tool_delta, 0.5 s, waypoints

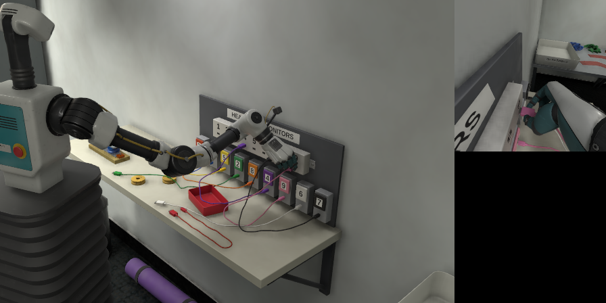R 238 765 1595, 40 86 32, 56 4 -83, 5, tips 13 33 123, 16 60 125, 7 45 63, -10 44 56, -22 42 51. Base. Camera 1829, 0 41 91, 100 -1 0

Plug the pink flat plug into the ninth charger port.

R499501502505524488495t510528488i506471486m500500500r500500500l500500500 B500500500
